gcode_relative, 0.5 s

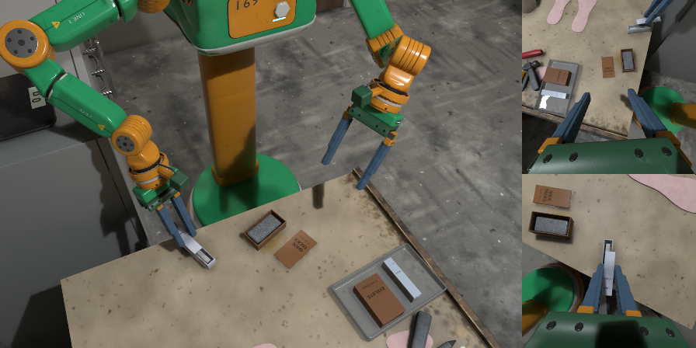R 333 -256 621, 38 14 -91, 39 -92 2, 19. L 383 52 719, 18 -49 -85, -94 -35 1, 71. Camera 791 -298 1360, -57 25 -78, 41 91 0

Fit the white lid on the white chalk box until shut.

T1 G91 G1 X-0.6 Y0.5 Z-0.7 A0.0 B0.1 C0.5 S0.0
